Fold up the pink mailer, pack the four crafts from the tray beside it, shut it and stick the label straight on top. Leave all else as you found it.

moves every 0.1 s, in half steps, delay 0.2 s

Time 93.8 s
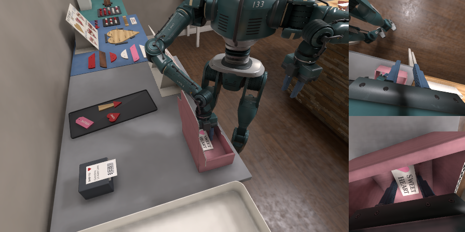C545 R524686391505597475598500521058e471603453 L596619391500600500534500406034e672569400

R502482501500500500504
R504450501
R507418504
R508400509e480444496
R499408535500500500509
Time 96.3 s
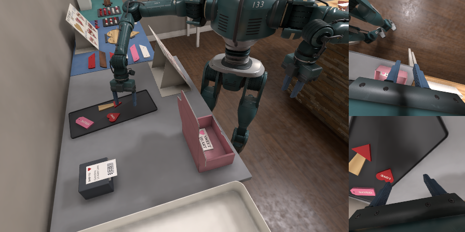C545 R424667436496597474598499481085e441581517 L596619391500600500534500406034e672569400

R447508494500510500500
R484502499
hold
R500500500
hold
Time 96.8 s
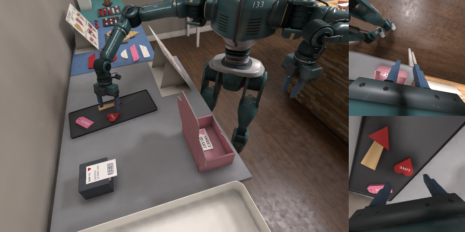C545 R406669435493597475595499470085e441584508 L596619391500600500534500406034e672569400

hold
hold
hold
R503500499
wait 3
R495542503e502510482
R492580504
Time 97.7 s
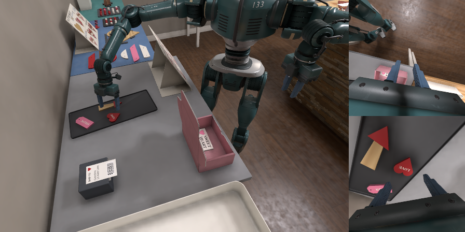C545 R406669434493597475595499470085e441584508 L596619391500600500534500406034e672569400

R493584502
R497564501
R499534502
R499512502
hold
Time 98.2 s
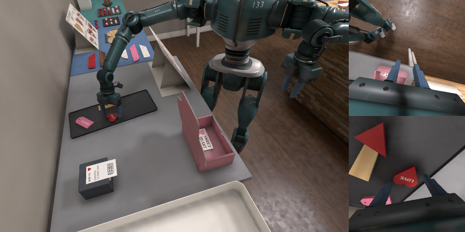C545 R405685435493597475595499470085e442591502 L596619391500600500534500406034e672569400

R500500500499500502495
hold
R500500500
R500500500500500500495
hold
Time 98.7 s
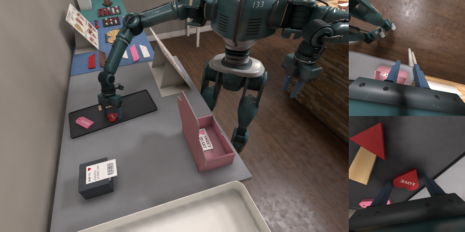C545 R405686435492596475595500470080e442591502 L596619391500600500534500406034e672569400

R500500500501500498495
hold
R500500500500500500495
hold
R500500500500500500495
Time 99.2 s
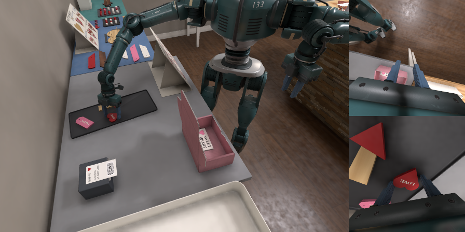C545 R405686435493597475595499470070e442591502 L596619391500600500534500406034e672569400

hold
R500500500500500500495
hold
R500500500500500500495
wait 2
R506456500
R520416502500498500500
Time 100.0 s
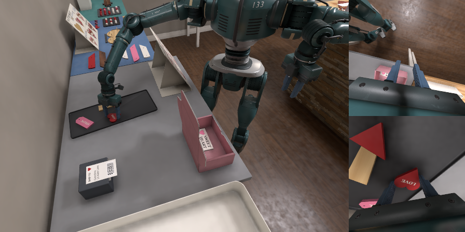C545 R405686435492597475595500470062e442591502 L596619391500600500534500406034e672569400

R558410503502490501500
R597432505502480501500
R620448506500476500500e499468550
R630454507501476498500
R634458506501476498500
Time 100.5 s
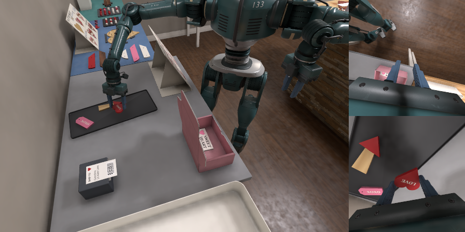C545 R420668436494597475598501479062e441583513 L596619391500600500534500406034e672569400

R634460506501474498500
R632458506501474498500
R632458506503474499500
R633460504502476501500
R635464498500476500500e494490460
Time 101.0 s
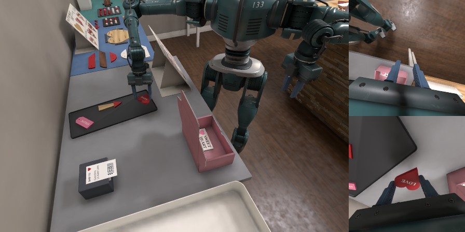C545 R454657437500596474600500501062e441579521 L596619391500600500534500406034e672570400

R635470492501480498500
R633478483501484498500
R632488474500486500500
R628496465500490500500
R621504448500494500500
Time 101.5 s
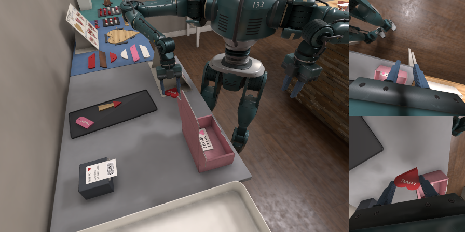C545 R490649435505597475598500519062e441577507 L596619391500600500534500406034e672570400

R611512428500496500500e550516352
R588522406500496500500e560512368
R564532388
R548538379
R538542380
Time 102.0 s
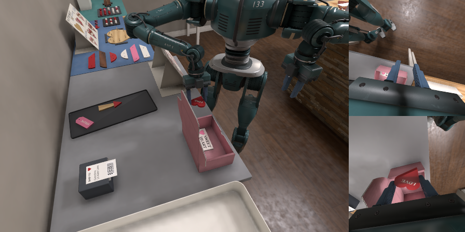C545 R519652416506597475597501525062e451581470 L596619391500600500534500406034e672569400

R525560401
R512582428e546546466
R499596462e532548485
R492600485498500499500e519550500
R490582497e513542504
